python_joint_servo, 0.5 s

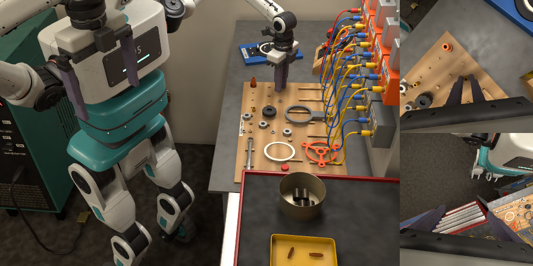R joints 159 42 -115 94 -39 111 -130, 330 -230 450, 0 0 -100, 0 100 0, 128. L joints 60 98 -77 110 88 -72 9, 315 510 29, 0 0 -100, 6 100 0, 22. Torso joints 388. Base. Camera 944 -629 954, -51 55 -66, 77 63 -7
right.servo_j([2.776, 0.726, -2.014, 1.639, -0.682, 1.938, -2.263])
right.gripper.move(0.128)
left.servo_j([1.045, 1.717, -1.350, 1.914, 1.538, -1.259, 0.154])
left.gripper.move(0.022)
torso.move(0.388)
base.move(0.000, 0.000, 0.000)

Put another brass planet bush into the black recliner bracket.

right.servo_j([2.777, 0.727, -2.014, 1.641, -0.682, 1.938, -2.262])
left.servo_j([1.057, 1.735, -1.327, 1.921, 1.555, -1.290, 0.142])
left.gripper.move(0.000)
